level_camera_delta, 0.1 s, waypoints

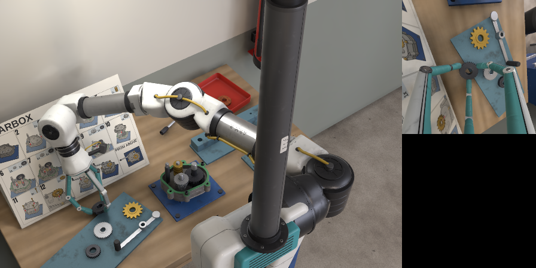R -279 1315 922, 30 93 -23, -17 -19 -97, 43, tips 0 -28 199, 24 14 199, -25 14 199. Base. Camera 1342, 1 74 68, 100 -1 0

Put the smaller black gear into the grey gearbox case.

R562419518500478513485t500507498i493496498m508495498 B500500500
